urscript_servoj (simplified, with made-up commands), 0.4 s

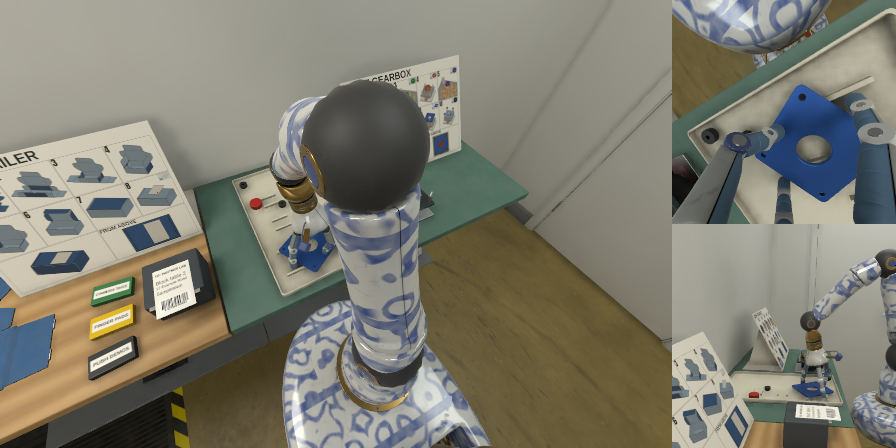R joints -22 10 -20 127 -4 57 -28, 345 -13 32, -22 -13 -97, 82 52 -25, 99, tips 0 -8 147, 71 41 147, -71 41 147. Torso joints 447. Base. Camera 6 118 613, 54 -27 -80, -45 -89 0
servoj([-0.3881, 0.1681, -0.3554, 2.2184, -0.0764, 0.9887, -0.4805])
rq_move(78)
set_thumb([0.000, -0.008, 0.147])
set_index([0.071, 0.041, 0.147])
set_middle([-0.071, 0.041, 0.147])
set_torso([0.447])
set_base([0.000, 0.000, 0.0000])

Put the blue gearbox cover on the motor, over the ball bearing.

servoj([-0.3877, 0.1697, -0.3549, 2.2205, -0.0759, 0.9831, -0.4803])
rq_move(90)
set_index([0.066, 0.037, 0.148])
set_middle([-0.067, 0.039, 0.148])
